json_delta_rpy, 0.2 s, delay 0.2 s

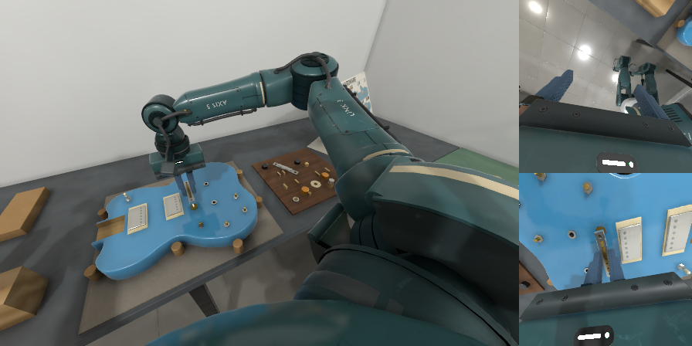R 475 -155 81, 0 1 -100, 27 96 1, 13. L 279 369 339, 0 0 -100, 0 -100 0, 110. Base. Head -43 39. Camera 91 -59 419, 56 -53 -63, -69 -73 0

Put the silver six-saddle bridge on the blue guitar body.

{"right": {"position": {"x": -0.7, "y": 0.0, "z": -1.6}, "grip": 0.00}}
